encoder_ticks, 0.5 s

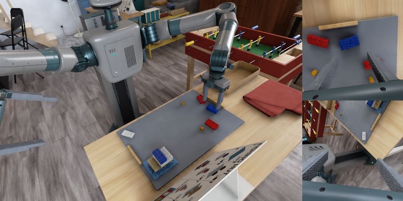R joints -40 124 38 67 162 -112 -12, 510 -443 386, -33 66 -67, 23 -63 -74, 128. L joints 110 45 -116 110 -81 73 -29, 575 255 92, 0 -1 -100, 100 1 0, 78. Torso joints 611. Camera 989 -353 732, -66 38 -65, 57 82 -10
1595,3462,2479,2810,3887,775,1912,128,3294,2563,723,3296,1125,2883,1714,78,611

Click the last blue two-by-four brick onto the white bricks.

1595,3462,2479,2810,3887,775,1912,128,3268,2599,700,3299,1087,2866,1792,78,611
